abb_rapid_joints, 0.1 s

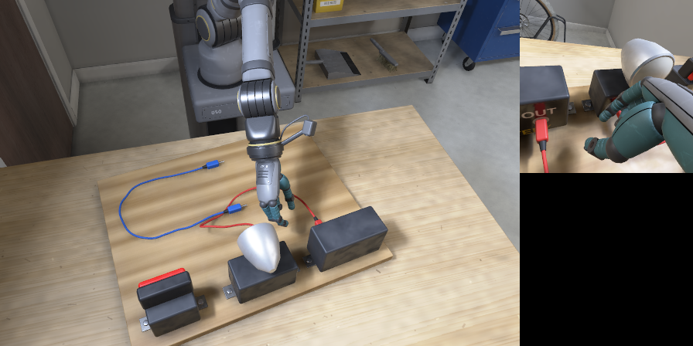R joints -22 31 -30 90 32 25 23, 633 18 88, 20 41 -89, 81 -58 -9, 14, tips 13 21 104, 13 58 105, 5 37 62. Torso joints 493. Base. Camera 1035 -146 718, -62 17 -77, 24 97 2
MoveAbsJ [-21.9,30.6,-29.9,89.5,31.6,25.2,22.6], vmax, fine, tool0;
g_MoveTo 14.3;
Set_thumb [12.6,20.5,104.2];
Set_index [13.1,58.2,105.1];
Set_middle [4.8,36.6,62.4];
Set_torso [492.9];
Set_base [0.0,0.0,0.0];

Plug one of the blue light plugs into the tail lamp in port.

MoveAbsJ [-4.7,29.3,-15.9,87.2,41.1,31.7,-2.2], vmax, fine, tool0;
g_MoveTo 14.7;
Set_thumb [12.7,20.3,104.2];
Set_index [13.0,58.0,105.1];
Set_middle [5.2,36.7,62.2];
Set_base [0.2,0.1,0.0];
